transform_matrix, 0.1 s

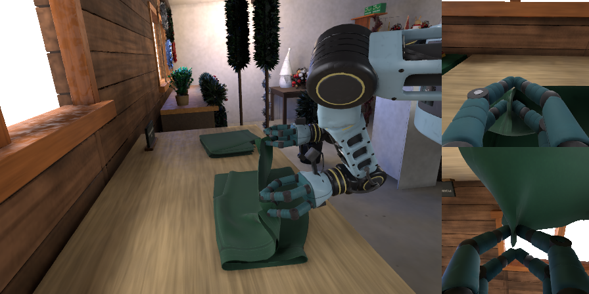R 472 -249 153, 98 22 -2, -22 98 0, 1, tips 18 -10 128, 19 7 128, -19 5 127, -19 -5 127. L 454 82 104, 93 32 -20, 32 -95 0, 0, tips 19 3 132, 19 -6 133, -19 -17 129, -19 1 129. Base. Camera 427 625 412, 21 -93 -31, -98 -20 -6
right matrix: -0.021 -0.220 0.975 0.472 -0.004 0.976 0.220 -0.249 -1.000 0.001 -0.021 0.153; gripper: 0.001; thumb: 0.018 -0.010 0.128; index: 0.019 0.007 0.128; middle: -0.019 0.005 0.127; ring: -0.019 -0.005 0.127
left matrix: 0.185 0.323 0.928 0.454 0.064 -0.946 0.317 0.082 0.981 0.001 -0.196 0.104; gripper: 0.000; thumb: 0.019 0.003 0.132; index: 0.019 -0.006 0.133; middle: -0.019 -0.017 0.129; ring: -0.019 0.001 0.129
base: 0.000 0.000 0.000

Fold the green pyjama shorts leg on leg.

right matrix: -0.022 -0.221 0.975 0.500 -0.008 0.975 0.221 -0.239 -1.000 -0.003 -0.023 0.193; gripper: 0.000; thumb: 0.018 0.005 0.120; index: 0.019 -0.016 0.114; middle: -0.019 -0.015 0.114; ring: -0.019 0.015 0.114
left matrix: 0.195 0.326 0.925 0.471 0.070 -0.945 0.319 0.087 0.978 0.003 -0.207 0.128; thumb: 0.019 -0.021 0.116; index: 0.019 0.031 0.106; middle: -0.019 0.010 0.116; ring: -0.019 -0.024 0.111
